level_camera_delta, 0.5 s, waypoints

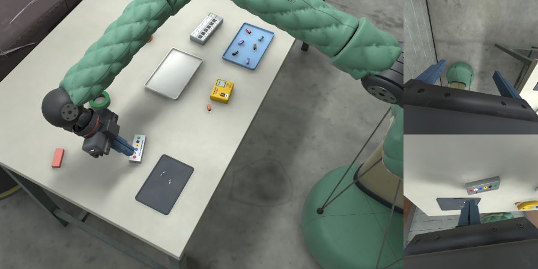R -187 859 472, 57 82 -6, 10 1 100, 1. L 276 686 -1, 0 100 0, -80 0 59, 110. Camera 922, 0 86 52, 100 0 0

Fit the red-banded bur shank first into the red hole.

R495513507500501487501 L501500500500500500500
